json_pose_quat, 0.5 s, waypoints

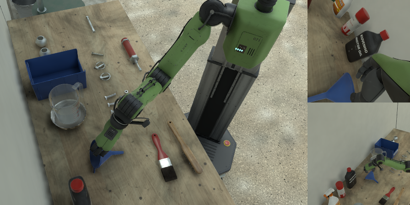R 627 -371 140, -12 -34 -93, 99 -12 -9, 38, tips 15 20 124, 21 73 125, 4 73 125, -13 73 122. Camera 1081 -104 1173, -56 -13 -81, -36 93 10
{"arm": {"position": [0.627, -0.371, 0.140], "rotation": [0.085, 0.731, 0.657, -0.161], "gripper": 0.038, "thumb": [0.015, 0.020, 0.124], "index": [0.021, 0.073, 0.125], "middle": [0.004, 0.073, 0.125], "ring": [-0.013, 0.073, 0.122]}}

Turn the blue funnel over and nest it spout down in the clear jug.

{"arm": {"position": [0.626, -0.403, 0.137], "rotation": [-0.134, 0.842, 0.492, -0.176]}}
